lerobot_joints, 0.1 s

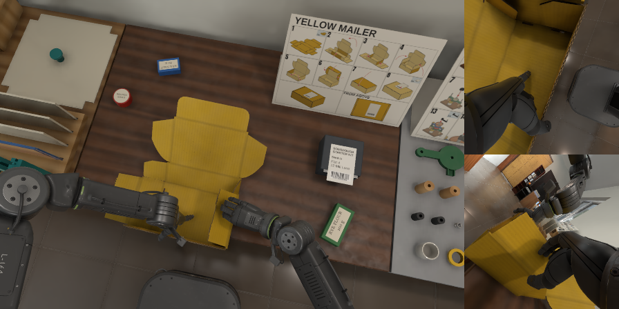R joints 22 51 -41 106 99 -46 -73, 452 -125 887, 27 34 -90, 3 93 36, 45, tips 13 11 105, 17 65 105, 3 71 106, -11 69 102, -23 70 92. L joints 88 17 -125 100 85 -58 55, 362 53 824, -59 32 -74, -65 36 67, 51, tips 6 -15 103, 24 -127 72, 4 -30 60, -8 -28 54, -17 -29 51. Torso joints 759. Base. Camera 342 -141 1830, 28 6 -96, 20 -98 0
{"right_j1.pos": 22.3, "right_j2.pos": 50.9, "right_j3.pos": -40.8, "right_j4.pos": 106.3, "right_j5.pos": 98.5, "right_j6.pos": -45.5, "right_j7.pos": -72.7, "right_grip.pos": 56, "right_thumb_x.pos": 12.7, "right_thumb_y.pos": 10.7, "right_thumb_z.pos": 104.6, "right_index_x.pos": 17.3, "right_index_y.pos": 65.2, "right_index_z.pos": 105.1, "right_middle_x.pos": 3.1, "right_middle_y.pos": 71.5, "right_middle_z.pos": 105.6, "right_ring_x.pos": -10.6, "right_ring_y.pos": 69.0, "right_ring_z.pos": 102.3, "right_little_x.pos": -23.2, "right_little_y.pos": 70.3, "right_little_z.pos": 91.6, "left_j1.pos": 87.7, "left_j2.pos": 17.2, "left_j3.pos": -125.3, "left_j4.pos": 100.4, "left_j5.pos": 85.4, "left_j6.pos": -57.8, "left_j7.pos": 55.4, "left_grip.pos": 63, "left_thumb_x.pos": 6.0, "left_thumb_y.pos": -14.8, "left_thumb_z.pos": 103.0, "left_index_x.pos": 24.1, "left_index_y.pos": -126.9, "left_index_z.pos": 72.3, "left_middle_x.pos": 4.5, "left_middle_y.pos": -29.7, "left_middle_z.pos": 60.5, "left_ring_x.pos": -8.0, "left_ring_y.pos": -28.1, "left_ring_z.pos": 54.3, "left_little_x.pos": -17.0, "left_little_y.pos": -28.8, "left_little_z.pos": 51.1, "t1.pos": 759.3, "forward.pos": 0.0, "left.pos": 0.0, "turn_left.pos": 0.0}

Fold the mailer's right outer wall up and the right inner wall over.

{"right_j1.pos": 22.4, "right_j2.pos": 47.7, "right_j3.pos": -42.3, "right_j4.pos": 103.8, "right_j5.pos": 97.2, "right_j6.pos": -45.1, "right_j7.pos": -74.1, "right_grip.pos": 57, "right_thumb_x.pos": 12.7, "right_thumb_y.pos": 10.8, "right_thumb_z.pos": 104.6, "right_index_x.pos": 17.3, "right_index_y.pos": 68.8, "right_index_z.pos": 105.1, "right_middle_x.pos": 3.1, "right_middle_y.pos": 68.9, "right_middle_z.pos": 105.6, "right_ring_x.pos": -10.6, "right_ring_y.pos": 69.6, "right_ring_z.pos": 102.3, "right_little_x.pos": -23.2, "right_little_y.pos": 70.4, "right_little_z.pos": 91.6, "left_j1.pos": 86.0, "left_j2.pos": 15.3, "left_j3.pos": -125.3, "left_j4.pos": 96.3, "left_j5.pos": 90.3, "left_j6.pos": -60.5, "left_j7.pos": 50.4, "left_grip.pos": 45, "left_thumb_x.pos": 5.0, "left_thumb_y.pos": -17.5, "left_thumb_z.pos": 102.7, "left_index_x.pos": 30.4, "left_index_y.pos": -114.5, "left_index_z.pos": 87.5, "left_middle_x.pos": 4.5, "left_middle_y.pos": -29.6, "left_middle_z.pos": 60.4, "left_ring_x.pos": -7.7, "left_ring_y.pos": -27.7, "left_ring_z.pos": 55.3, "left_little_x.pos": -16.3, "left_little_y.pos": -29.0, "left_little_z.pos": 51.1, "t1.pos": 758.1, "forward.pos": -0.1, "left.pos": 0.0, "turn_left.pos": 0.0}
